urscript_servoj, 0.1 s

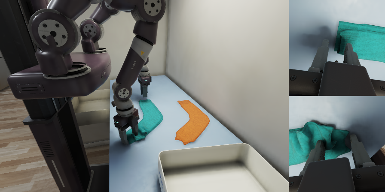R joints -13 41 58 111 0 -32 58, 226 -150 814, 6 1 -100, -70 -71 -6, 54. L joints 1 44 30 116 -1 -11 13, 317 191 853, 0 0 -100, 21 -98 1, 34. Torso joints 805. Base. Camera 257 -622 1236, 7 90 -44, 100 -8 -2
servoj([-0.2311, 0.7077, 1.0059, 1.9294, 0.0002, -0.5669, 1.0132]) # right
rq_move(108) # right
servoj([0.0110, 0.7746, 0.5321, 2.0284, -0.0224, -0.1975, 0.2204]) # left
rq_move(162) # left
set_torso([0.805])
set_base([0.000, 0.000, 0.0000])

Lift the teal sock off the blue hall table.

servoj([-0.2338, 0.7211, 1.0074, 1.9157, -0.0011, -0.5668, 1.0200]) # right
servoj([0.0100, 0.7735, 0.5303, 2.0284, -0.0190, -0.1933, 0.2182]) # left
set_base([0.000, 0.000, 0.0002])
